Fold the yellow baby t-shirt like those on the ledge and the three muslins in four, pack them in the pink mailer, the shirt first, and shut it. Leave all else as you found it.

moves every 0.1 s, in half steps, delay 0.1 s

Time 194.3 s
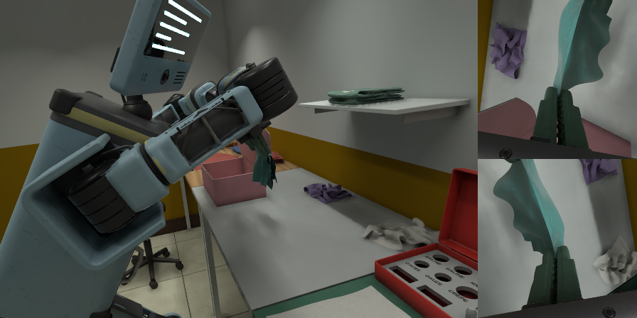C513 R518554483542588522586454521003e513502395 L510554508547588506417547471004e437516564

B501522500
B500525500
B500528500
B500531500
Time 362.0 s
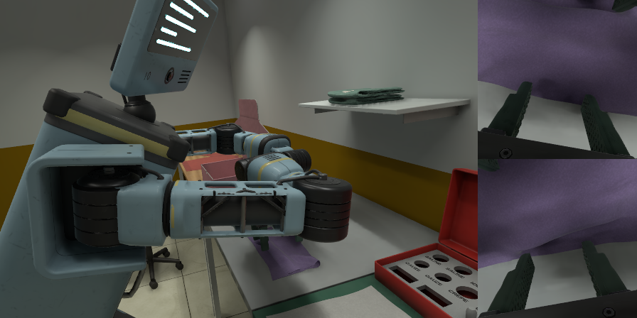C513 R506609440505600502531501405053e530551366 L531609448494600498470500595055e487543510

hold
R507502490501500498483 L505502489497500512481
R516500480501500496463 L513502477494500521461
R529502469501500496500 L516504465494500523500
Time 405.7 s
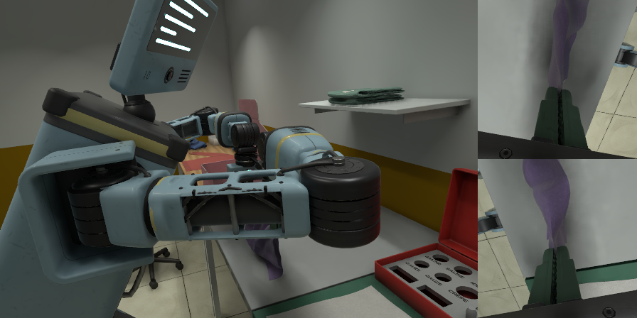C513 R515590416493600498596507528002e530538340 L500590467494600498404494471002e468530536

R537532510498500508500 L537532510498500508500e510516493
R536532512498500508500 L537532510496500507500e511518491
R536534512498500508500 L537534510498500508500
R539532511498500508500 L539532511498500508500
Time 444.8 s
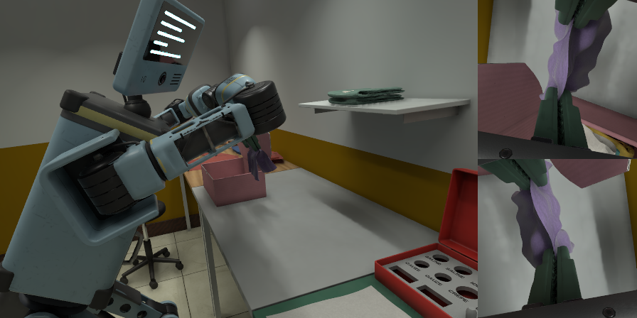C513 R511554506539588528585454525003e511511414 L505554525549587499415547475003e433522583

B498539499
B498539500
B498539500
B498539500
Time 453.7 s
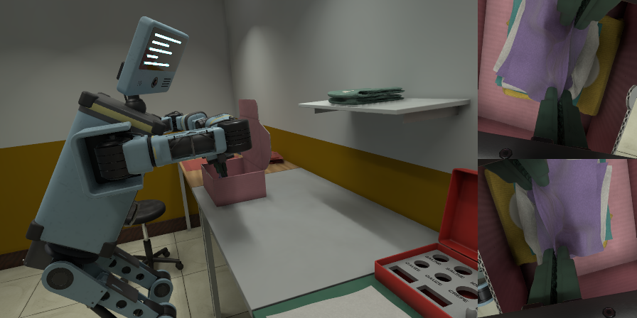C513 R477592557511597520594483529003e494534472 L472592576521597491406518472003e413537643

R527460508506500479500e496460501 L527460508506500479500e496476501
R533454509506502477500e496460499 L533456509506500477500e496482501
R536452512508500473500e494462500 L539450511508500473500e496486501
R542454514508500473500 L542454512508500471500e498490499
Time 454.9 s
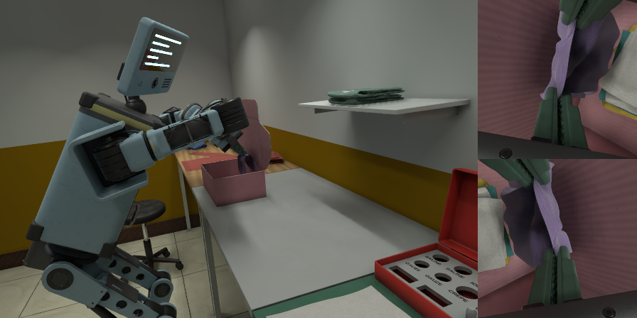C513 R501571564556576533573436522003e492520472 L495571583566575504427565478003e412532643

R512512503502500492500 L512512503502500492500
R508518502502500494500 L508516502502500494500
R504520501501500496500 L504520501502500494500
R502520501 L502520501
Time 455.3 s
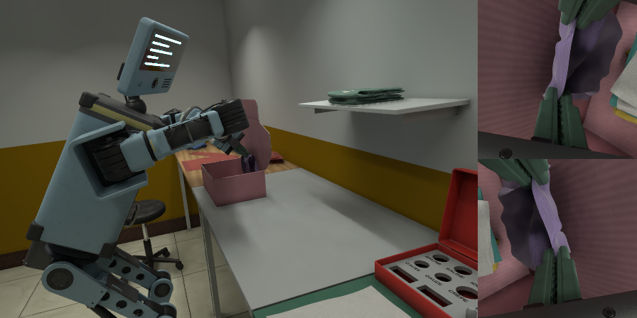C513 R504574565561572534569431521003e492522473 L498573584570571505431570480003e412535643

R502518501501500498500e499500502 L502518501
R502512501e499500502 L502510501
hold
hold
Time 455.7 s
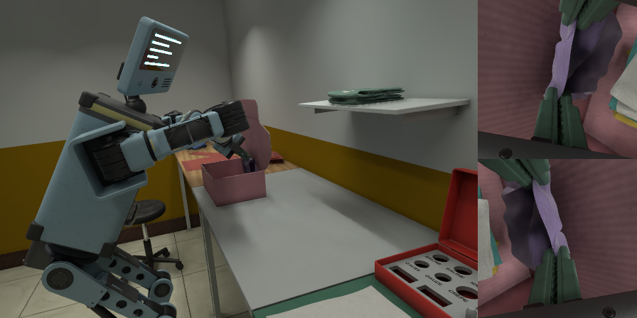C513 R504577565562570535568430520003e492523473 L499577584571570505432571480003e412536643

hold
hold
hold
hold
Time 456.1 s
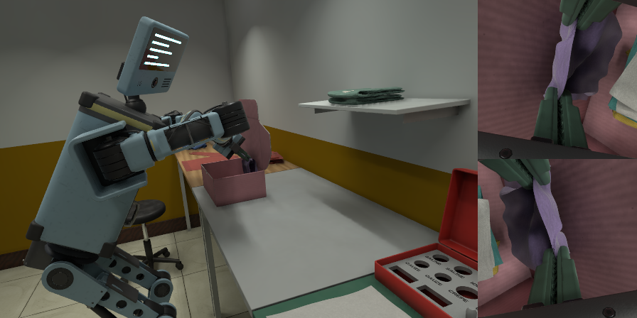C513 R504577565562571535568430520003e492523473 L498577584571570505432571480003e412536643

hold
hold
hold
hold
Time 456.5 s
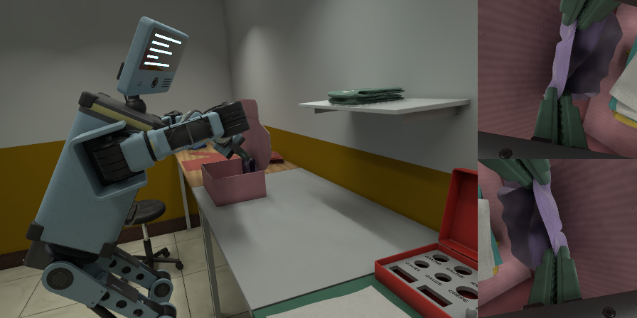C513 R504577565562571535568430520003e492523473 L498577584571570505432571480003e412536643

hold
hold
hold
hold
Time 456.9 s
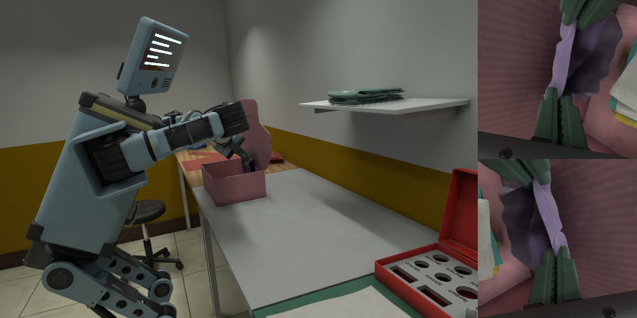C513 R504577565562571535568430520003e492523473 L498577584571570505432571480003e412536643

R496502499 L496502499
R492504498 L492504498
R490506497 L490506497
R488506497 L490506497
R487506496 L488506497
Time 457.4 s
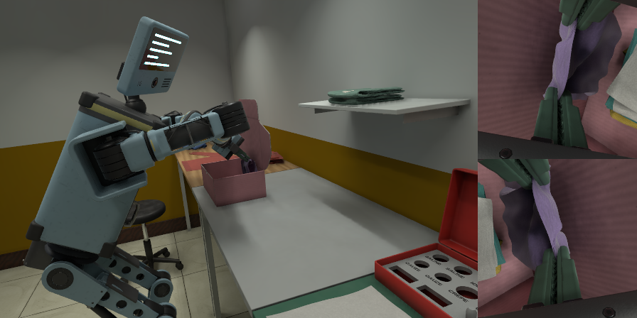C513 R503578565562571535569430520003e492523474 L497578584571570505432571480003e412537643

R487508496 L485508496
R485508496 L483508495
R481508495 L481508495
R477508494499500504500 L479508494499500502500
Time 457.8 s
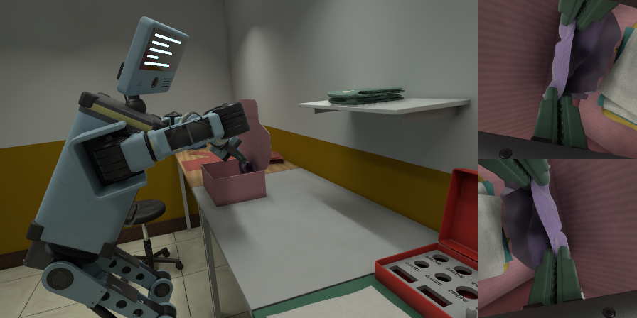C513 R500579564562571535568430520003e492524474 L494579583571570505432571480003e411538644

R475508491498500506500 L477508494498500506500
R475508491498500506500 L475508493498500508500
R475510493496500507500 L473510492498500508500
R473512492495500509500 L473514492497500510500
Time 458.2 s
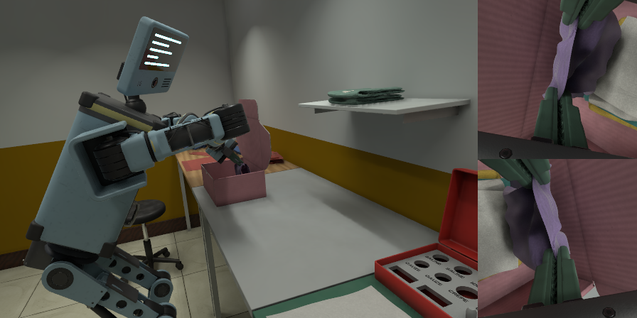C513 R495581562559573534571432521003e493525474 L489581581569572505430568479003e410538644

R471514492497500510500e501500502 L471516492497500510500
R471516492497500512500 L471516492497500512500e498494499
R471518492496500513500 L471518492496500513500
R473520492497500512500 L473520492497500512500
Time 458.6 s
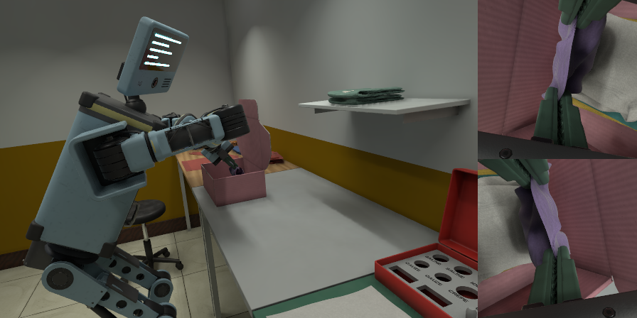C513 R489584560554578532575438523003e492525475 L483584580563577503425562478003e409538645

R475522493497500512500 L475524493497500512500
R475524493497500512500 L477524494497500512500
R477524494497500512500 L479524494497500512500
R481524495497500512500 L481524495497500512500
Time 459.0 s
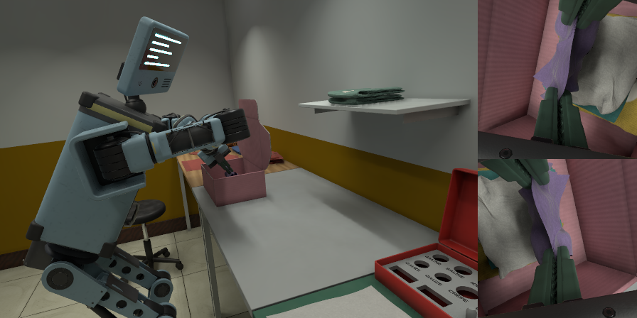C513 R483589559547583530581446524003e493528475 L478589578557582501420555476003e408539645

R483522495497500512500 L483522493497500512500
R487520496497500512500 L485520494497500512500
R488518497497500512500 L487518496497500512500
R488514497497500510500 L490514497497500510500
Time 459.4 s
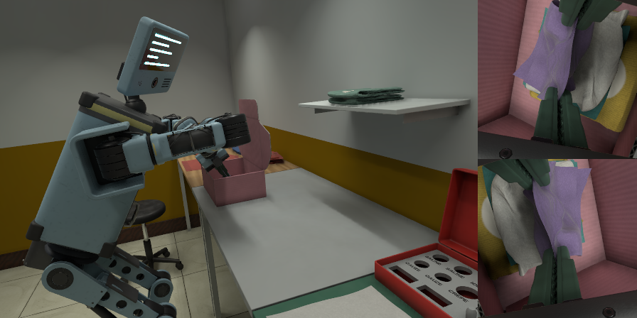C513 R479594558539588528585454525003e493532475 L474594577549587499416547475003e409540645

R490510497498500508500 L492512498498500508500
R492510498498500506500 L492510498498500506500
R494508498499500504500 L494506498499500504500
L496504499
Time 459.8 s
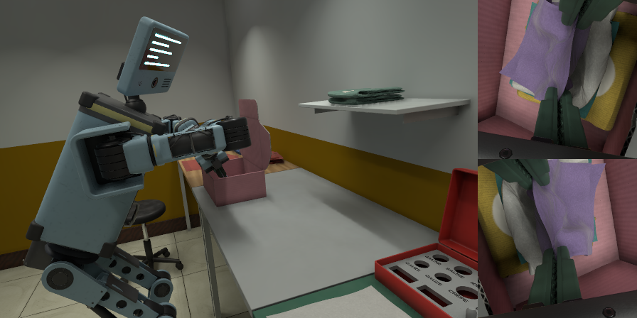C513 R477596557534590526587459526003e493534475 L472597576544590498413542474003e409541645

R498500499499500502500 L500502500499500502500
R500500500 L500500500
hold
hold
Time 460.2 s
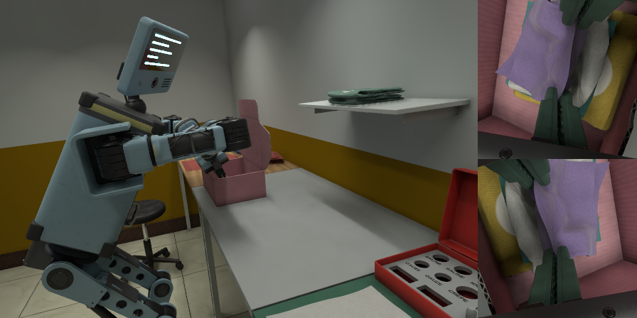C513 R477597557533591526588461526003e493535475 L471597576543590497412540473003e409541644

R496502499498500508500 L496500499498500508500
R490502497496500513510 L490502497496500513510
R491500495495500517500 L490502497495500517509
R493500496495500519511e501500496 L492500498495500519511
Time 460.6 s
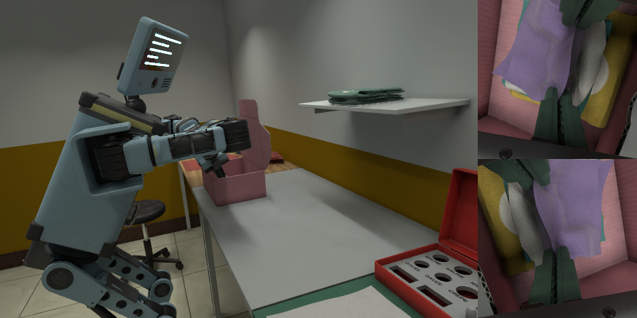C513 R476597557528593525590465527008e494535474 L470597576538592496411536473008e410541644

R494498498495500519500 L494500498495500519500
R494498498495500517504 L494498498495500517504e509488496
R494496498496500515500 L494498498496500515500
R494494498496500513500 L494494498496500513500
